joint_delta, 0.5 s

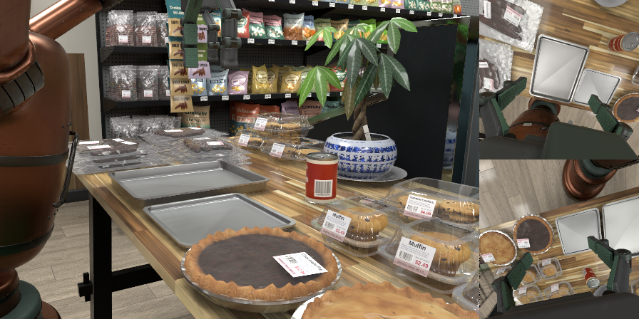R joints 47 121 0 123 135 -102 42, 402 -409 319, 0 0 -100, -2 100 0, 125. L joints 130 42 -76 93 123 -96 82, 557 -35 324, 1 0 -100, -1 -100 0, 138. Torso joints 235. Camera 79 -1080 319, 48 85 -21, 87 -49 1

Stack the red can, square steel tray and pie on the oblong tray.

R571496376502457572314473 L462407478463351590397500
